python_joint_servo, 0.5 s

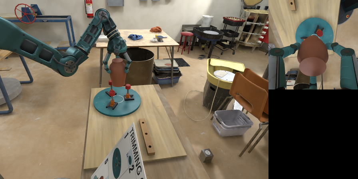R joints -11 39 93 -43 -113 -128, 563 23 235, 0 -1 -100, -43 90 -1, 81, tips 0 -49 152, 41 24 152, -42 25 152. Torso joints 808. Base. Camera 147 -601 608, 54 63 -56, 77 -63 3
arm.servo_j([-0.194, 0.677, 1.621, -0.755, -1.966, -2.241])
arm.gripper.move(0.081)
arm.move_thumb(0.000, -0.049, 0.152)
arm.move_index(0.041, 0.024, 0.152)
arm.move_middle(-0.042, 0.025, 0.152)
torso.move(0.808)
base.move(0.000, 0.000, 0.000)

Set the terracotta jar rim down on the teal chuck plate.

arm.servo_j([-0.231, 0.681, 1.547, -0.749, -1.946, -2.166])
arm.gripper.move(0.066)
arm.move_thumb(0.000, -0.038, 0.151)
arm.move_index(0.024, 0.014, 0.148)
arm.move_middle(-0.026, 0.013, 0.148)
base.move(0.000, 0.000, -0.001)
